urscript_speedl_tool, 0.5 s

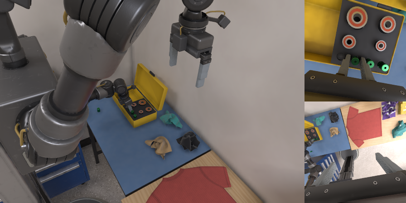R 103 332 521, 0 100 0, 52 0 -85, 110. L -122 992 1089, 22 97 13, 52 0 -86, 28. Base. Camera 1072, 2 65 76, 100 -3 0

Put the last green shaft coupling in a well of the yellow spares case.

speedl(in_tool([0.000, 0.000, 0.000, 0.00, 0.00, 0.00]), a=5) # right
rq_move(0) # right
speedl(in_tool([-0.007, -0.018, -0.062, 0.03, -0.02, -0.08]), a=5) # left
rq_move(190) # left
set_base([0.000, 0.000, 0.000])
